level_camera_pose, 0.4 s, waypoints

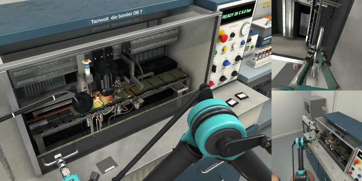R -282 734 607, -54 0 84, 0 100 1, 11. Camera 802, 0 57 82, 100 1 0
R429683402446500584500600501011

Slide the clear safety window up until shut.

R430644402446500584500600501000
